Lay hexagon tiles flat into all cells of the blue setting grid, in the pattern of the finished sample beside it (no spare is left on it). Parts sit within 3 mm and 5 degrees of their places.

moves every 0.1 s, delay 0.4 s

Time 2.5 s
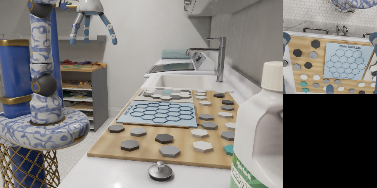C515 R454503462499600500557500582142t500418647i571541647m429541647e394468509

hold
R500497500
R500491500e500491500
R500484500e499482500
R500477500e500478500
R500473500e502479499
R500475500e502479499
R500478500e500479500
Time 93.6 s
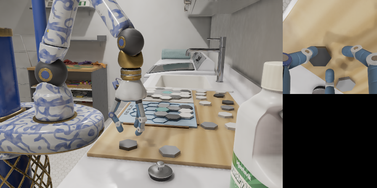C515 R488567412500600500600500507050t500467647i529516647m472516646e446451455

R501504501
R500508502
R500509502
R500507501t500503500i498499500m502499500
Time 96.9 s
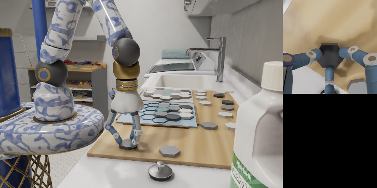C515 R487571409500600500600500507037t500475645i524513646m476513646e447452454

R509492539500496501500
R512497548500496501500
R513499554500496500500
R513499556501496500500
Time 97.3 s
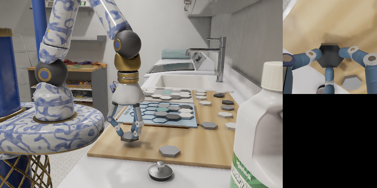C515 R488565415501600500600499510037t500475645i524513646m476513646e442449457

R512500556501496500500
R513500557501496500500
R513500556501496500500
R513500556501496500500
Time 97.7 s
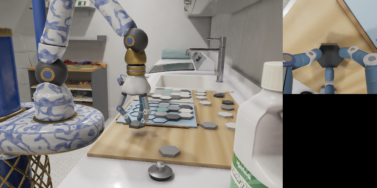C515 R494564437500600499599500516037t500475645i524513646m476513646e438448462

R513500555501496500500
R513499556501496500500
R514499556501496499500e510505520
R513500556501496499500
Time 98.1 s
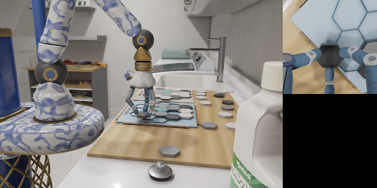C515 R500564461500600499598500522037t500475645i524513646m476513646e439448467

R513500556501496500500
R512500551501496500500
R511500543501496500500
R507502531501497500500
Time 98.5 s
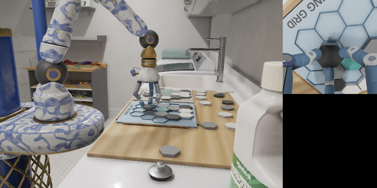C515 R506564485500600499596500527037t500475645i524513646m476513646e443450476

R505504520501497500500
R502503509
hold
hold
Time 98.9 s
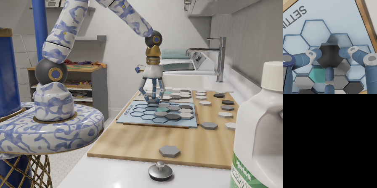C515 R511565504500600499595501533037t500475645i524513646m476513646e448454483

hold
R501501499
R501502499500500499500
R501505500
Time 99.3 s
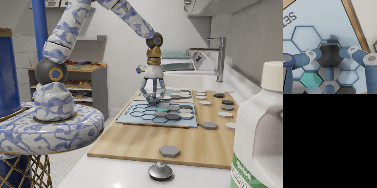C515 R511566507500600500594500534037t500475645i524513646m476513646e449455484

R500506500
R500505500
R500504500
Rt500512495i482490491m518490491
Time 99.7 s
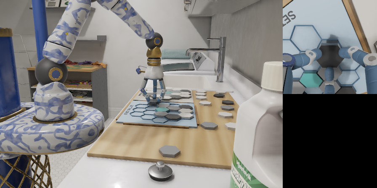C515 R512567506501600500594499534037t500475645i524513646m476513646e450455485

Rt500501499i494498498m506498498
Rt500493501i504503500m496503500
Rt500491502i505504501m495504501
Ri506504501m494504501
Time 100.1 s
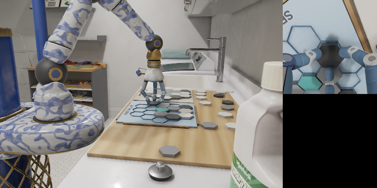C515 R512569507500600500594500534037t500475645i524513646m476513646e451456485

Rt500497501
Ri501501500m499501500
hold
hold
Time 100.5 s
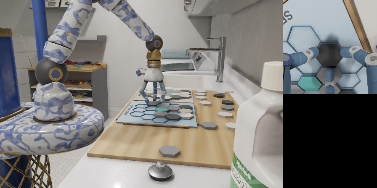C515 R512569506501600500594500534048t500467647i528516646m472516646e451455485

R500495500
R500490499
R500486493
R500484486
R501487473
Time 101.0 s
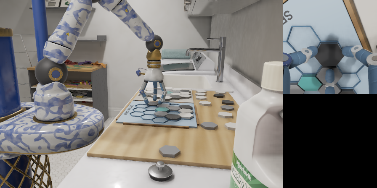C515 R512568507501600500594500534051t500467647i529517646m471517646e450455485

R502492461
R503496452
R504498448
R503500446
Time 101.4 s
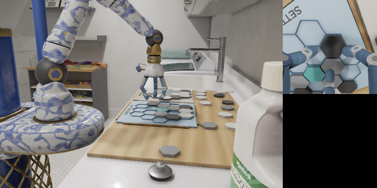C515 R512562500501600500594499534051t500467647i529517646m471517646e447453481

R503500446
R503500446
R503500446499501500500
R503500445
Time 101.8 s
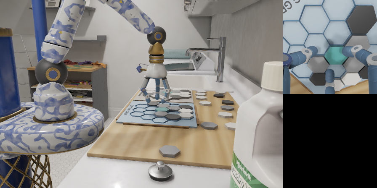C515 R513561478501600501594499534051t500467647i529517646m471517646e446451473

R503499445
R503499445e511505490
R503500446
R503501446
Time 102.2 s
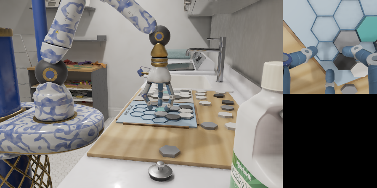C515 R514561455500600500594499533051t500467647i529517646m471517646e448451467

R503503446
R504505446
R503507447
R502509450499501500500
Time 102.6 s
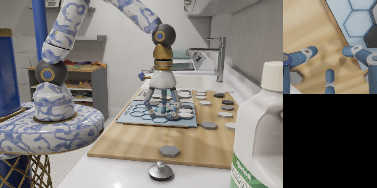C515 R515561431500600501594500533051t500467647i529517646m471517646e453454461

R502510456
R502510469
R501509482
R501505492
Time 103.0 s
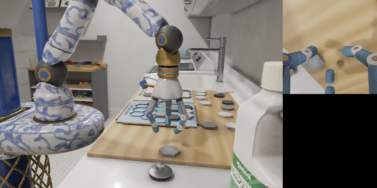C515 R515564408500600501594500533051t500467647i529517646m471517646e461459451

R500502498
hold
hold
R500504500
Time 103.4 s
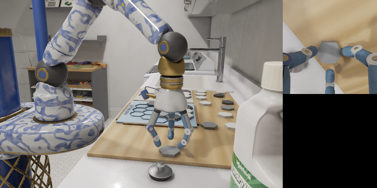C515 R516568399500600500595500532051t500467647i529517646m471517646e465463446

R500508500
R501508500
R501507501t500504499i498499500m502499500
R500505501t500506499i496498500m504498500
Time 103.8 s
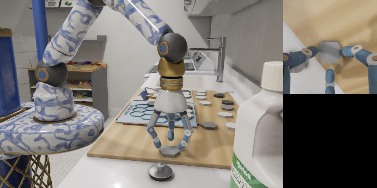C515 R516569399500600500595500532051t500467647i529517646m471517646e465463446

R500503500t500506500
Rt500499500i496497500m504498500
Rt500503499i496497499m504497499
Rt500506498i493496498m507495498
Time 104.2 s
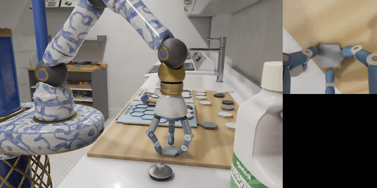C515 R516572399500600500595500532046t500469646i527516646m473516646e466464446

R500500500t500507498
hold
Rt500505499i494496498m506496498
Rt500504499i493496497m507496497
Rt500505499i492495497m508496497
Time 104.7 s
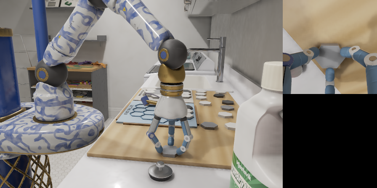C515 R516572399500600500595500532042t500471646i525514646m475515646e466464446

Rt500506498i491495496m509495496
Rt500507498i490494496m510494496
Ri489494495m511494495
R499501500t500508497i488493495m513493495
R499500500t500509496i486492494m514492494
R500499500
R500498500t500511496i484491493m516491493
R500496500t500512495i483491492m517491492
R500493501t500513495i482490492m518490492
R499488506t500514495i481490491m519489491
R498484513t500515494i480489490m520489490
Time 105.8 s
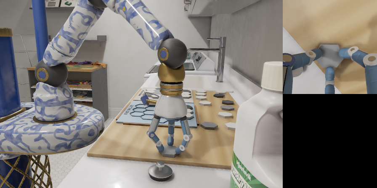C515 R516572399500600500595500532037t500475645i523513646m477513646e466464446

R497486526t500516493i479488489m521488489
R497491538
R496495546t500517493i477487488m523487488
R495498551t500518492i476487487m524487487
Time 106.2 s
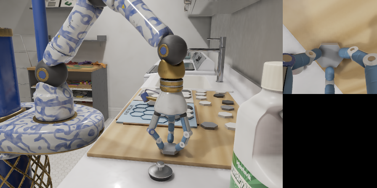C515 R516568400500600500595500532037t500475646i523513646m477513646e463461448

R495500553t500519491i475486486m525486486
R495500554
R495500554
R495500554501499500500e488494519
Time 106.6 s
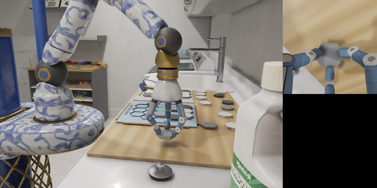C515 R515564417500600499595500532037t500475646i523513646m477513646e457456457

R496499553
R495499553
R495500553501500501500
R495500553
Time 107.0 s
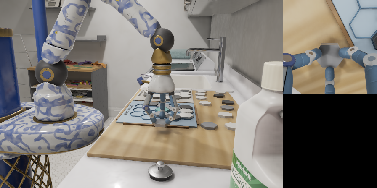C515 R513564441500600499595500533037t500475646i523513646m477513646e450452465

R495500553
R495499553
R496499549
R496500543501499500500
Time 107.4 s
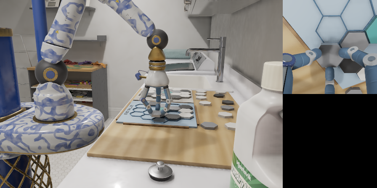C515 R511564464500600499594500533037t500475646i523513646m477513646e447451471

R497502530
R498504518
R500503508
hold
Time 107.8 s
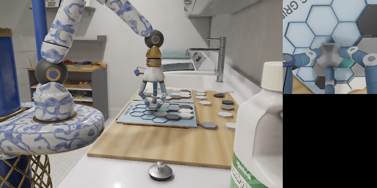C515 R509564486500600499594500533037t500475646i523513646m477513646e446451477

hold
hold
hold
R500501500
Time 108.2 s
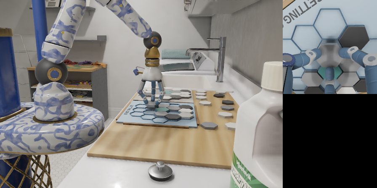C515 R509566493500600500594500534037t500475646i523513646m477513646e446452479

R500503500
R500506500
R500507500
R499505500
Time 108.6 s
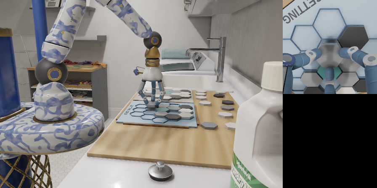C515 R509566493500600500594500534037t500475646i523513646m477513646e447452479

R499503500
R500502500t500513495i482490491m519490491
Rt500502499i495497498m505497498
R500499500t500493500i504503500m496503500
